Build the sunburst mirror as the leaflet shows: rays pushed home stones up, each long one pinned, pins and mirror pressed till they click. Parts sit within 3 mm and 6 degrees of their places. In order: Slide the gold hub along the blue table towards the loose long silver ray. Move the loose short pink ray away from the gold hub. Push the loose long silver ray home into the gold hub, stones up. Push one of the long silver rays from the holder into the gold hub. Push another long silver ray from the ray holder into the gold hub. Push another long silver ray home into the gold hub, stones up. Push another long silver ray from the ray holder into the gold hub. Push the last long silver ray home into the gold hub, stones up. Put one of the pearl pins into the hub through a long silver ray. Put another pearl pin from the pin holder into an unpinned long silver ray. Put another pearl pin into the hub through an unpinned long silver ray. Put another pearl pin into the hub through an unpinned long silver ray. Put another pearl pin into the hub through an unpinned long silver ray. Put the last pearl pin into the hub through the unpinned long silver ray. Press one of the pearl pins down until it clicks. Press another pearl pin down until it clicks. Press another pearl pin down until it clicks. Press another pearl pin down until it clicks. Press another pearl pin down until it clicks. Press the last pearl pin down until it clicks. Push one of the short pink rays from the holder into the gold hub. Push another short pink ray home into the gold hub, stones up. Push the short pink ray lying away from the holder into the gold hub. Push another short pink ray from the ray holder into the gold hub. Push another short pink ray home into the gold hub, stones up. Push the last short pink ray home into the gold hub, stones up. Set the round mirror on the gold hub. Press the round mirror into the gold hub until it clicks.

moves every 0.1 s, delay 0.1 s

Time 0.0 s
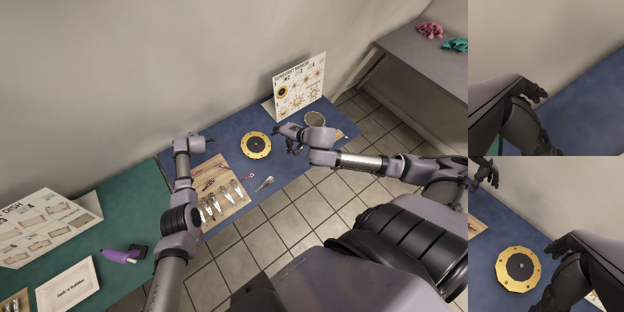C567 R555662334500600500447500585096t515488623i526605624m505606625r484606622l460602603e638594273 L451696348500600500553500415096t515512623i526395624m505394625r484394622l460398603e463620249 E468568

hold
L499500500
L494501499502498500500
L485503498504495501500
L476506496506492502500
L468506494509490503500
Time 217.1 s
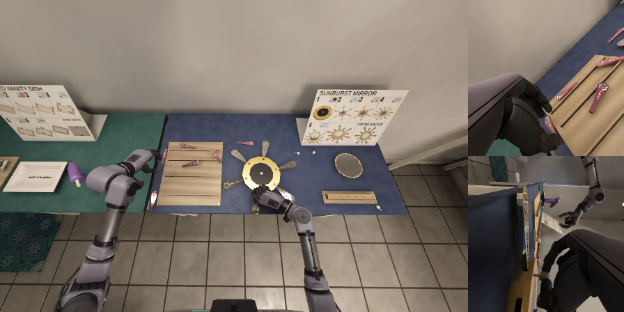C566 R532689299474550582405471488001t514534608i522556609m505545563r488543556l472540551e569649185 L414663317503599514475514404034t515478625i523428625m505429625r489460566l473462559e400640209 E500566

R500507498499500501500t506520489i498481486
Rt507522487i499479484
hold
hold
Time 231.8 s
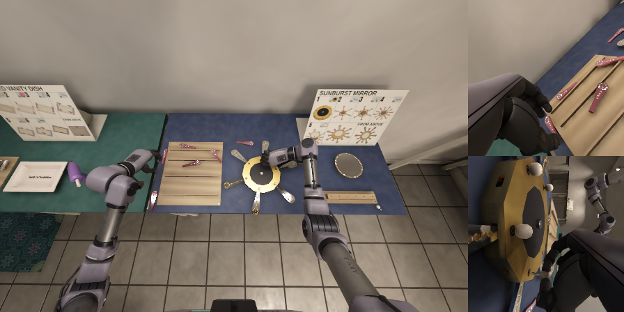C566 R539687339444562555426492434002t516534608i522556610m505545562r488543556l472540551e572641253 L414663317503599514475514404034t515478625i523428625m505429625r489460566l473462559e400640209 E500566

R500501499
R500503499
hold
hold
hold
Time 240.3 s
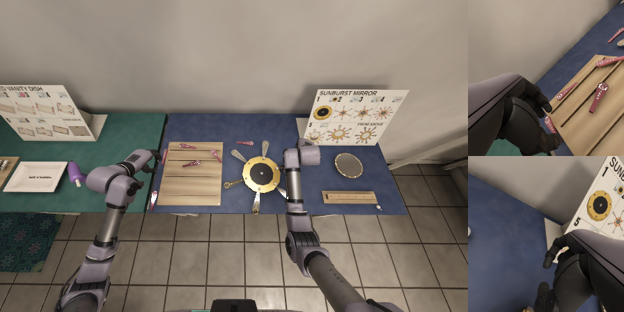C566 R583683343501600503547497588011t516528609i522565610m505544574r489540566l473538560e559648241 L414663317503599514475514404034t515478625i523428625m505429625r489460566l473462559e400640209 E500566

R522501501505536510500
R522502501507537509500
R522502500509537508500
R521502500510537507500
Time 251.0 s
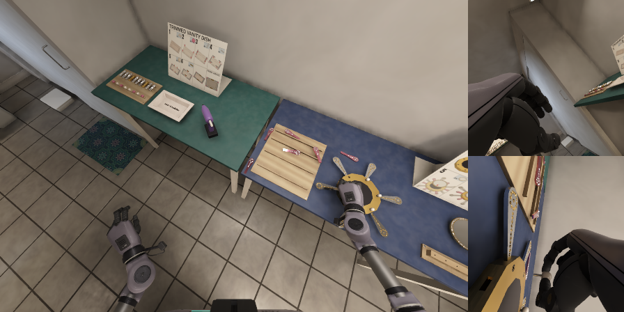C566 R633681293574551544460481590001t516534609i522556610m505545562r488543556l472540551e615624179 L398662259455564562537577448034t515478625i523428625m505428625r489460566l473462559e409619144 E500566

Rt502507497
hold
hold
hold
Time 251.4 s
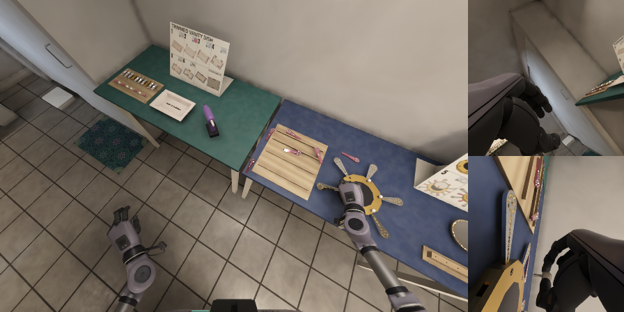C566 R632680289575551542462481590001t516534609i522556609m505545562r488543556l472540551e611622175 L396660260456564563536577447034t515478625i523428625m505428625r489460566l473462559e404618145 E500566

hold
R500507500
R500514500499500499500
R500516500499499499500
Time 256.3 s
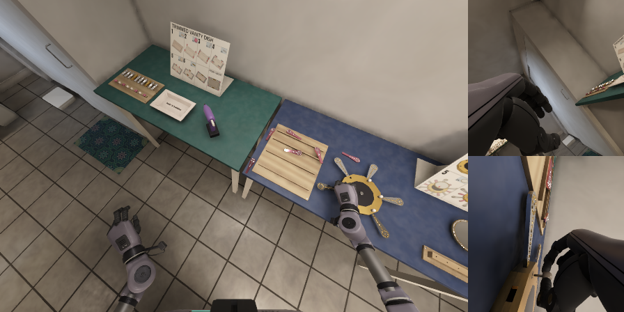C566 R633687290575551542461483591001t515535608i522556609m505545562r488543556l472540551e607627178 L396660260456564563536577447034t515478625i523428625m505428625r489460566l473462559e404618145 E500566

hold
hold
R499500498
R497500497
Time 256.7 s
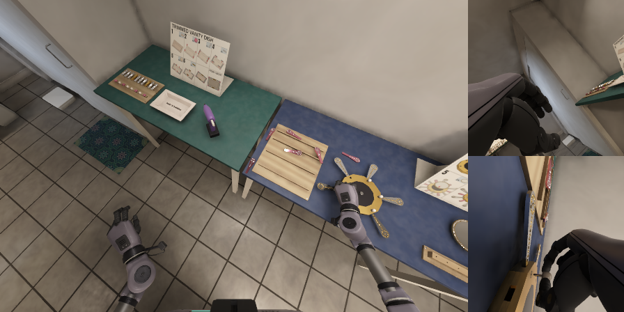C566 R633687290575551542461483591001t516534608i522556609m505545562r488543556l472540551e608627178 L396660260456564563536577447034t515478625i523428625m505428625r489460566l473462559e404618145 E500566

R498500497
R499500499
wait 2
R500501500
R500502500
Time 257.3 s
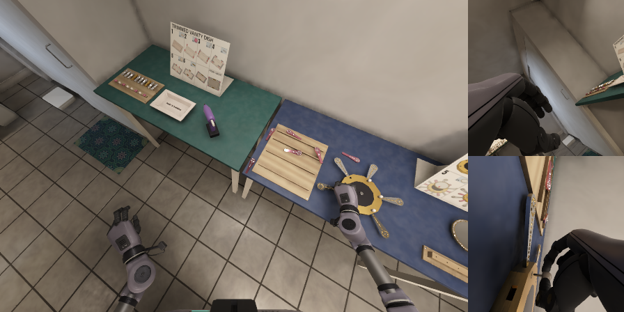C566 R632687289575551542461483591001t516534608i522556609m505545562r488543556l472540551e607627177 L396660260456564563536577447034t515478625i523428625m505428625r489460566l473462559e404618145 E500566

R500502500
R500502500
hold
hold
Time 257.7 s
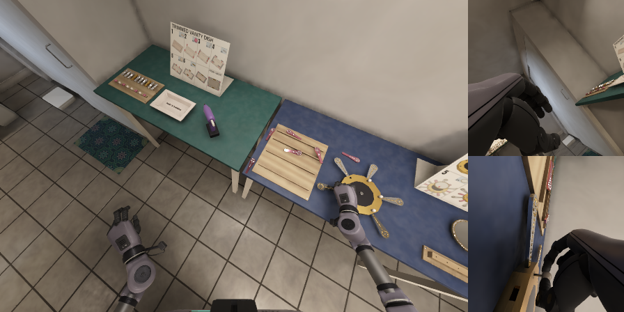C566 R632688289575551542461483591001t516534609i522556609m505545562r488543556l472540551e607627177 L396660260456564563536577447034t515478625i523428625m505428625r489460566l473462559e404618145 E500566

hold
R501501500501500500500t501510496i499490494
R501501500502500501500t502511495i499489493
R500500500503500502500
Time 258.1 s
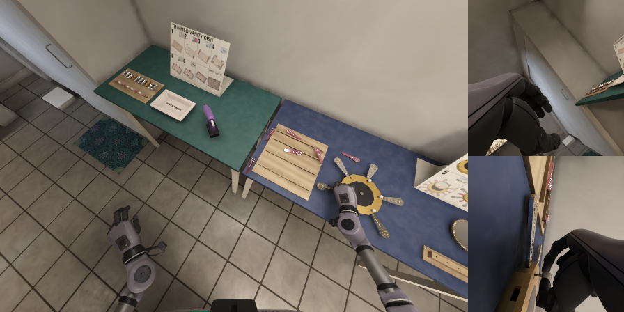C566 R632688289575551542461482590001t516534608i522556609m505545562r488543556l472540551e607627177 L396660260456564563536577447034t515478625i523428625m505428625r489460566l473462559e404618145 E500566

R500500500503500502500
R501501500503500502500
R501501500503500502500
R500502500
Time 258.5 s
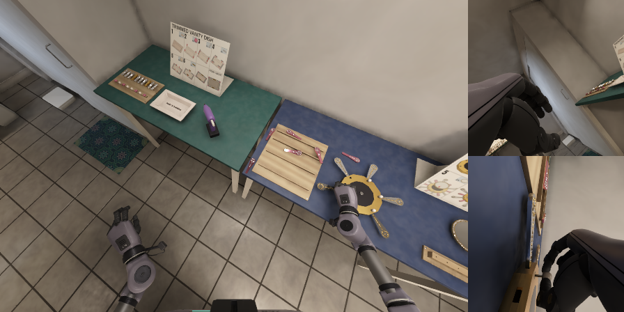C566 R633689289574551544462477590001t516535608i522556609m505545562r488543556l472540551e608627178 L396660260456564563536577447034t515478625i523428625m505428625r489460566l473462559e404618145 E500566

R500503500502500501500
R500505499502500501500t503511495i499488492
R500506498502500501500t504514494i499486491
R500506498502500501500t504516493i499484489
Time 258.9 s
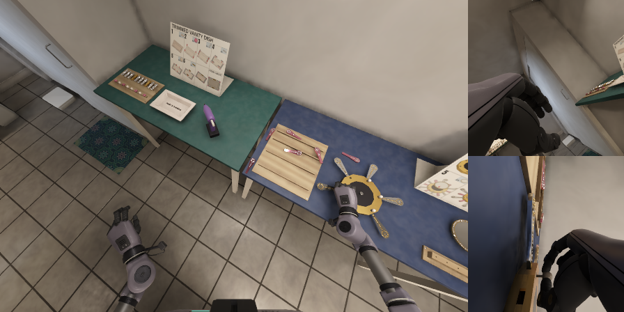C566 R633689289573550546462474589001t515535608i522556609m505545562r488543556l472540551e608627178 L396660260456564563536577447034t515478625i523428625m505428625r489460566l473462559e404618145 E500566

R500507498501500501500t505518491i499482487
R500505498500500501500t505519490i498480485
Rt506521489i498479484
hold
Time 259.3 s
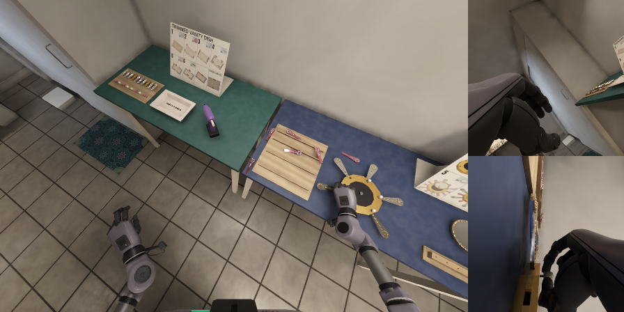C566 R633690289572550548462471588000t513536607i522556609m505545562r488543556l472540551e608627178 L396660260456564563536577447034t515478625i523428625m505428625r489460566l473462559e404618145 E500566

Rt507520489i498478483
hold
R500502499
R500501500t506515493i499483488
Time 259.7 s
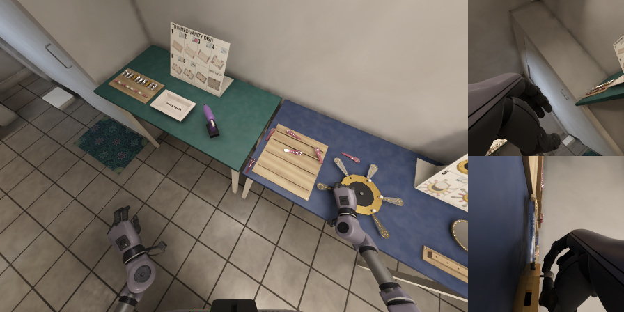C566 R632691289572551548462471588000t513537607i522556609m505545562r488543556l472540551e608627178 L396660260456564563536577447034t515478625i523428625m505428625r489460566l473462559e404618145 E500566

Rt502505498i499493497
Rt500499500i500500501
Ri500501500
hold
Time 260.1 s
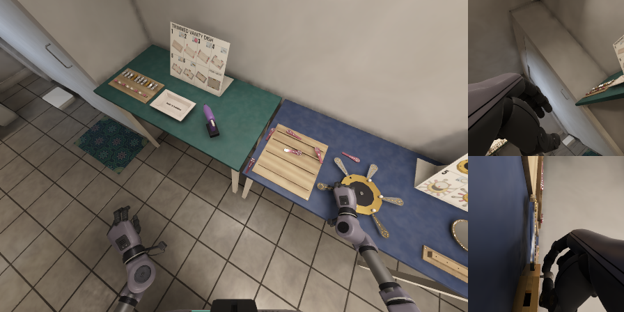C566 R632690289572551548462471588000t512535607i522556610m505545562r488543556l472540551e608627178 L396660260456564563536577447034t515478625i523428625m505428625r489460566l473462559e404618145 E500566

Rt501500500i500501500
Rt501497500i500503500
Rt502492502i501508500m500499503r500499503l500499502
Rt502490502i501509500m500499506r500498506l500499504
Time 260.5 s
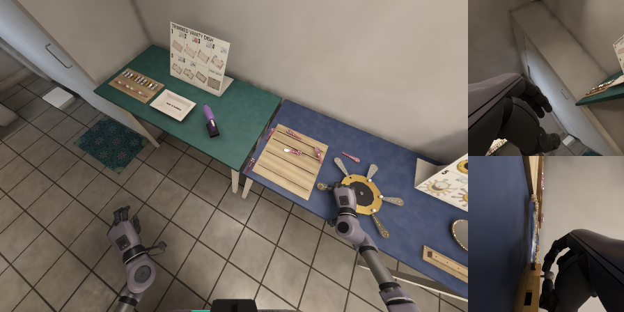C566 R632691289572551547462471588003t513534607i522559610m505545562r488543556l472540551e608627178 L396660260456564563536577447034t515478625i523428625m505428625r489460566l473462559e404618145 E500566

Rt502492501i500505500m500500507r500497507l500499504
Rt503494500i500501500m500500506r500499506l500499505
Ri500499500m500500506r500500504l500499504
Rl500499503
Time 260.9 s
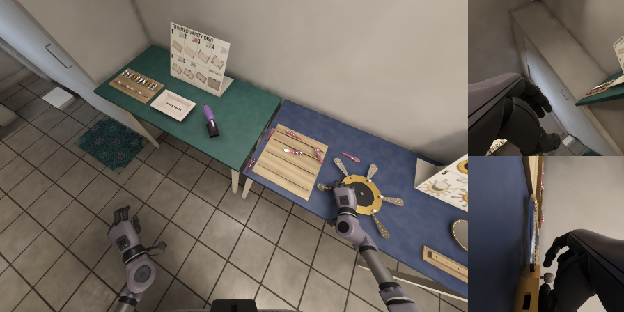C566 R632690289572551547462471588014t514526608i523567610m505544570r489540563l473539556e608627178 L396660260456564563536577447034t515478625i523428625m505428625r489460566l473462559e404618145 E500566

Rt504497501l500499502
Rr500500501
R499497499t504498501
R499492499
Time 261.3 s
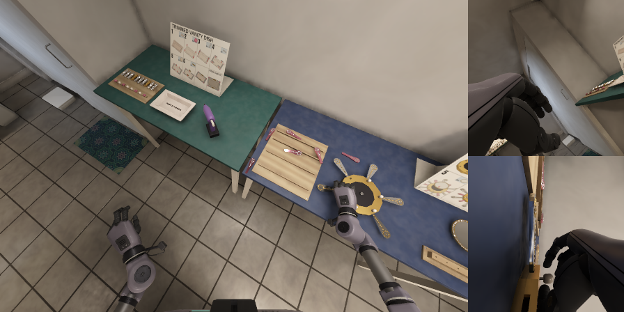C566 R633690289572551547462472588015t514525608i523566610m505544574r489540565l473538559e608627178 L396660260456564563536577447034t515478625i523428625m505428625r489460566l473462559e404618145 E500566

R500484499t503500501
R500478500t500502500
R500480500t498503500
R500487500t497503499
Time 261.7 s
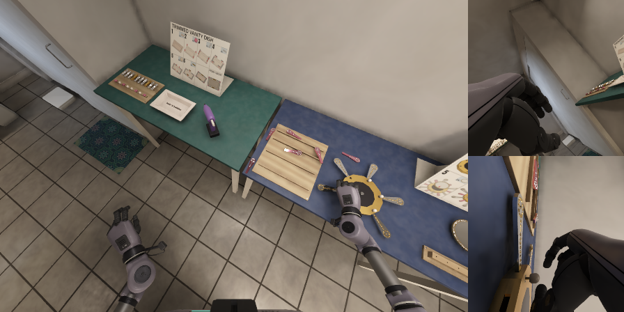C566 R633684289572551547462471588016t518524609i523566610m505544574r489540566l473537559e611623177 L396660260456564563536577447034t515478625i523428625m505428625r489460566l473462559e404618145 E500566

R500494500
R500498500
hold
hold
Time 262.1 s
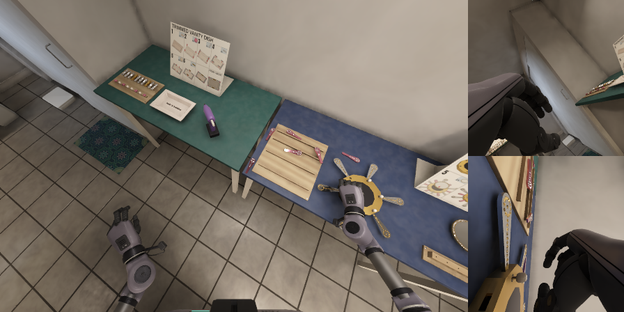C566 R632680289572551547462471588013t515527608i523566610m505544574r489540566l473537559e613621176 L396660260456564563536577447034t515478625i523428625m505428625r489460566l473462559e404618145 E500566

R500493501i500499500
R501487501500501501500i500498499
R504490502499504502500t501506498i500493497m500500498r500500498l500500499
R506495503498509504500t500499500i500499500m500500501r500499500l500500501
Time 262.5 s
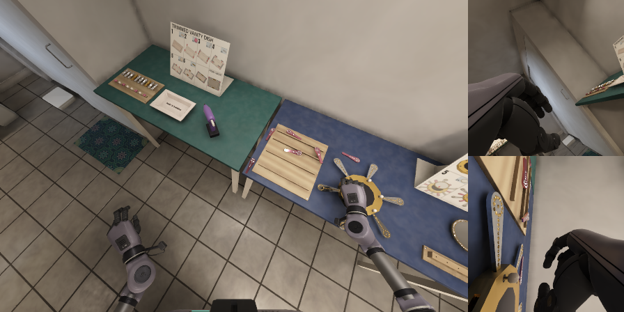C566 R633677289572552546464471589012t515527608i522564609m505544574r489540566l473537559e614619176 L396660260456564563536577447034t515478625i523428625m505428625r489460566l473462559e404618145 E500566

R509498506497514507500t501504499i500496499m500500499r500500499l500500499
R513500508495518510500t499498501i500503502m500500501r500500501l500500501
R517502509495522512500t500499501
R520503511496526515500
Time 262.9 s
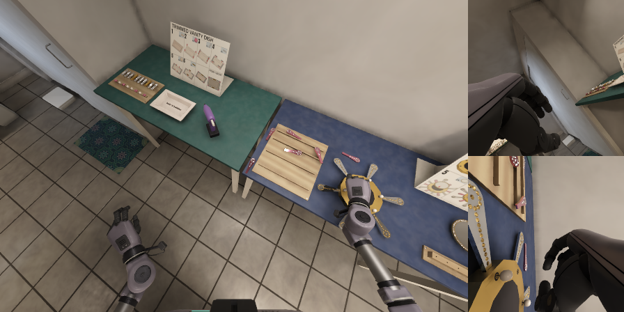C566 R638677291573563527488473596008t516529608i522562609m505544573r489540565l473537559e609626177 L396660260456564563536577447034t515478625i523428625m505428625r489460566l473462559e405618145 E500566

R523504512497530518500
R525504513498532519500
R527503513501534520500
R528503512503534519500
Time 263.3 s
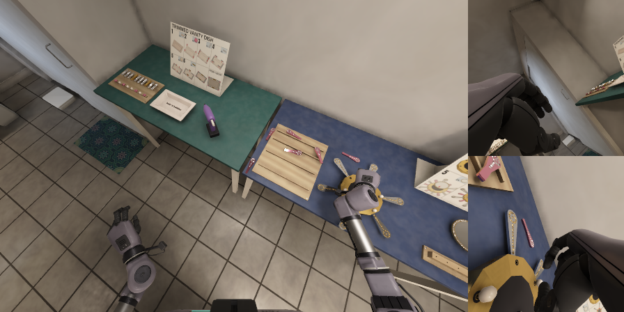C566 R648679295557582495537480591011t516528608i522564610m505544574r489540566l473537560e602636192 L396660260456564563536577447034t515478625i523428625m505428625r489460566l473462559e405618145 E500566

R529503511506534519500
R529503511509535518500
R529503510511535516500
R529504509513534515500
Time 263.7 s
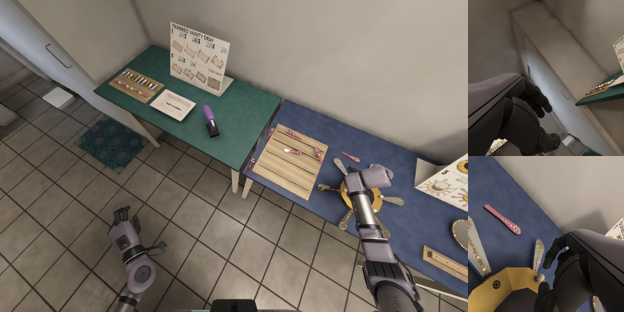C566 R659682299525596483581489558011t516528608i522564610m505544574r489540566l473537560e603635212 L396660260456564563536577447034t515478625i523428625m505428625r489460566l473462559e404618145 E500566

R528504507514533513500
R526503506515531510500
R519503505512524506500
R512503503508516504500
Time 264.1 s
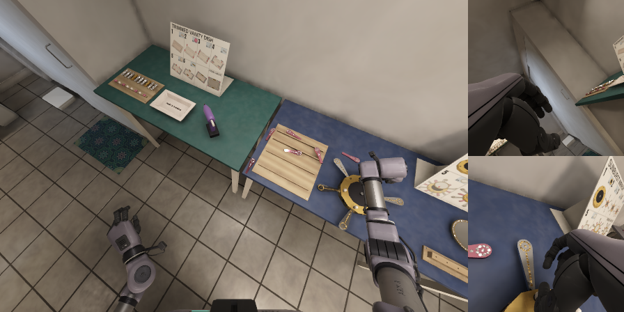C566 R669684303501600499599499513011t516528608i522564610m505544574r489540566l473537560e605631226 L396660260456564563536577447034t515478625i523428625m505428625r489460566l473462559e404618145 E500566

R505501501504507502500
R502500500501502500500
hold
hold
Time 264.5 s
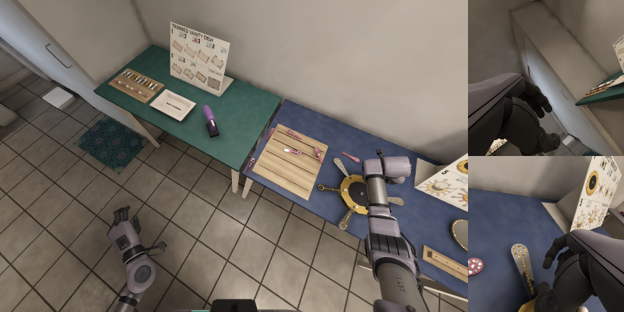C566 R672684304499600504600501503011t516528608i522564610m505544574r489540566l473537560e605629230 L396660260456564563536577447034t515478625i523428625m505428625r489460566l473462559e404618145 E500566

B500499499
B499494492
B496486480
B493476465
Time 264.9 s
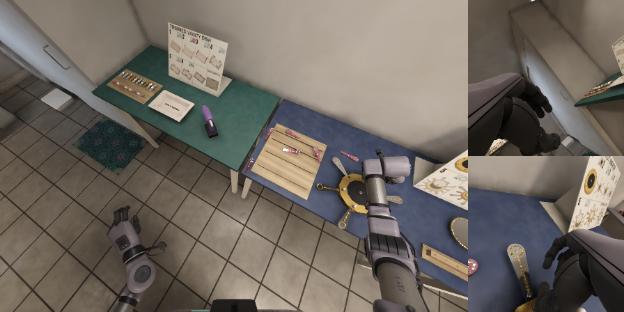C566 R678686306499600504600501505011t516528608i522564610m505544574r489540566l473537560e612630232 L404661258455564562537577448034t515478625i523428625m505428625r489460566l473462559e414619142 E500566

B490468452
B488461442
B485456434
B484453431
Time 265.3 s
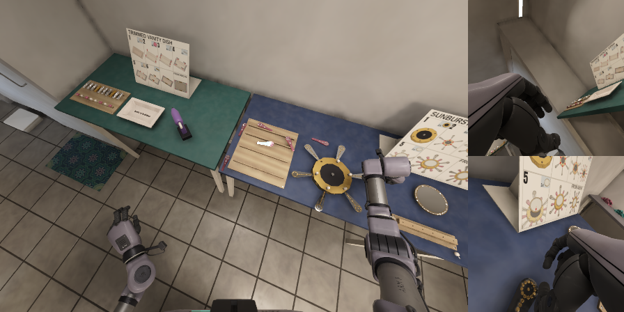C565 R682682304499600504600501501011t516528608i522564610m505544574r489540566l473537560e610626235 L405658266458564564535577446034t515478625i523428625m505428625r489460566l473462559e410616149 E500566

B484452429
B485453429
B486456434
B487461442
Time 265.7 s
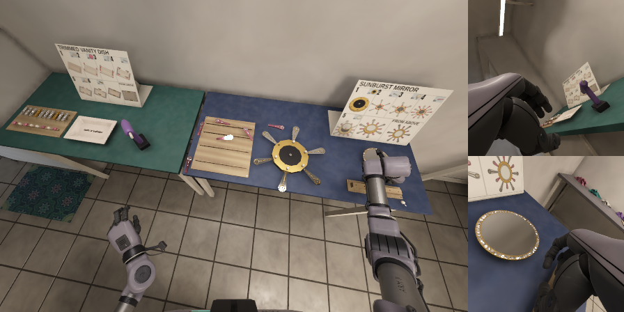C566 R684683302499600504600501502011t516528608i522564610m505544574r489540566l473537560e613628232 L408659261457564563536577447034t515478625i523428625m505428625r489460566l473462559e414617144 E500566

B490469453
B493477464
B496487480
hold
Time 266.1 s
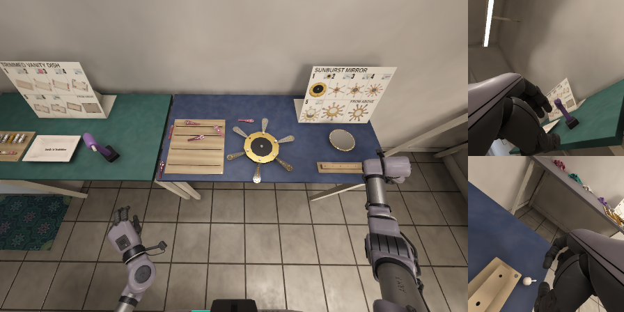C566 R681685307499600504600501503011t516528608i522564610m505544574r489540566l473537560e613630234 L405662262456564563537577447034t515478625i523428625m505428625r489460566l473462559e413619147 E500566

hold
hold
hold
hold
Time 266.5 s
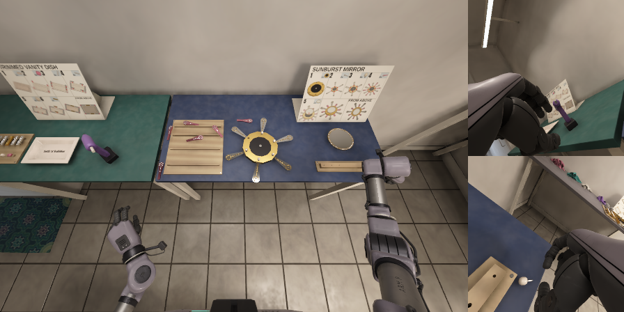C566 R679685308499600504600501504011t516528608i522564610m505544574r489540566l473537560e613630234 L404661262456564563537577447034t515478625i523428625m505428625r489460566l473462559e413619147 E500566

hold
R500508504500499500500
R501516508
R500522510499498500500
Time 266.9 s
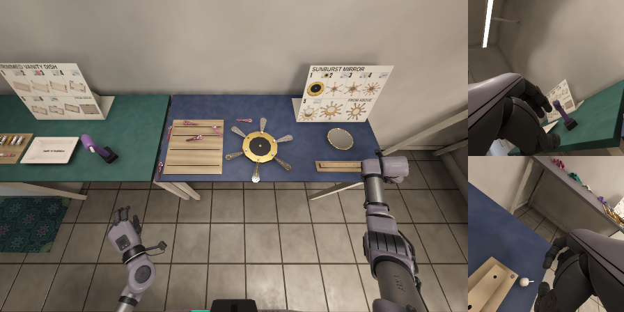C566 R679688309499600504600501505011t516528608i522564610m505544574r489540566l473537560e612630235 L404661262456564563537577447034t515478625i523428625m505428625r489460566l473462559e413619147 E500566

R501524510
R500523506500499500500
R500517502
R500509499
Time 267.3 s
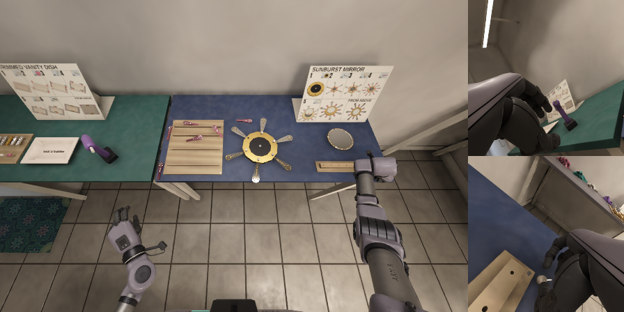C566 R679697313498600503600502507011t516528608i522564610m505544574r489540566l473537560e607629245 L404661262456564563537577447034t515478625i523428625m505428625r489460566l473462559e413619147 E500566

R500503500
hold
hold
hold
R500501500
